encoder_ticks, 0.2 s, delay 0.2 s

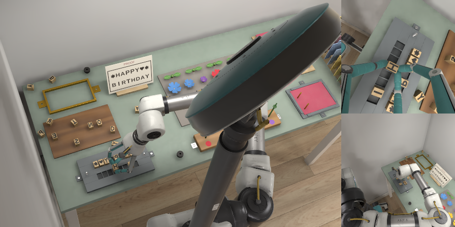R joints 98 28 -99 113 -91 58 -100, 416 115 53, 4 41 -91, 99 6 8, 17, tips 0 -31 201, 6 2 199, -6 2 200. Torso joints 290. Base. Camera -229 280 1572, 45 -24 -86, -29 -95 11
3161,2366,921,3331,1009,2704,913,17,0,-31,201,6,2,199,-6,2,200,290,0,0,2048

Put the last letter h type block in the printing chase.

3146,2363,911,3323,998,2698,903,2,0,-26,200,5,-1,198,-4,-1,199,290,0,0,2048
